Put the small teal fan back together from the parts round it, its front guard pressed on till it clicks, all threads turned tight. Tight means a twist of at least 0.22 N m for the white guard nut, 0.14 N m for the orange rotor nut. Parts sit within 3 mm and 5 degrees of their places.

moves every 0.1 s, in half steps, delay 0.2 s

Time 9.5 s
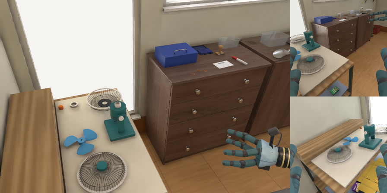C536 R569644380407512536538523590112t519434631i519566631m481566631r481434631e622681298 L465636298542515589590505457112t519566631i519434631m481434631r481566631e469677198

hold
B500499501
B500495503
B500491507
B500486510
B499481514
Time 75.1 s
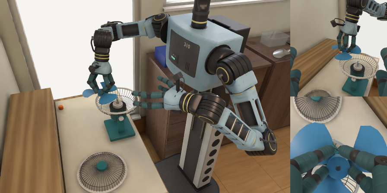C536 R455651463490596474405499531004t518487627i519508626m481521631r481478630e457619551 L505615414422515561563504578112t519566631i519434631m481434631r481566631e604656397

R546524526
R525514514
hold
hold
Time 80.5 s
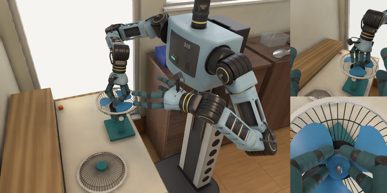C536 R469668471490596475404498530009t518485629i519510627m481522631r481478630e461624559 L505615414422515561562505578112t519566631i519434631m481434631r481566631e604656397

Rm500507501r500493501
Rm500504501r500497501
Rm500501500
hold
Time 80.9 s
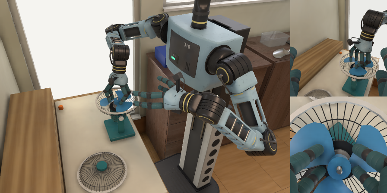C536 R469668471490596475404498530039t518472631i519527631m481529631r481471631e461624559 L505615414422515561562504578112t519566631i519434631m481434631r481566631e604656397

Ri500501500
hold
hold
R502488505503500497500
R503472508506498496500
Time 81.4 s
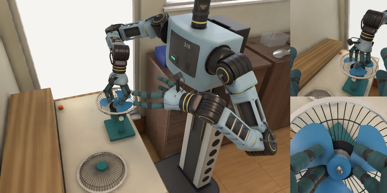C536 R469668471490596475404498530041t518471631i519529631m481529631r481471631e461624559 L505615414422515561562504578112t519566631i519434631m481434631r481566631e604656397

R501448515508494495500
R488432525509486499500t500505500i500495500m500495500r500505500
R453438540513462511500
R413454555515434523500t500505500i500495500m500495500r500506500
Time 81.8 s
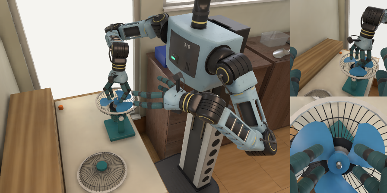C536 R469664472492597477404499528041t518471631i519529631m481529631r481471631e460623558 L505615414422515561562504578112t519566631i519434631m481434631r481566631e604656397

R380472564521410529500t500501500i500498500r500503500
R365482569522400532500t500505499i500493498m500492498r500508498
R359488569525396531500t500502499i500497499m500496499r500504499
R359494569526394527500t500506499i500491498m500491498r500509498
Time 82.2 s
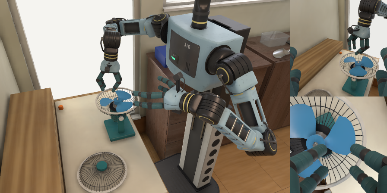C536 R457655479489598482401488496031t518477631i519524631m481524631r481477631e461617564 L505615414422515561562504578112t519566631i519434631m481434631r481566631e604656397

R356500570528394521500t500499501i500502501m500502501r500498501
R356504570529392515500e500486504
R356510570527392508500r500495501e492490488
R356514570526392499500e482490470
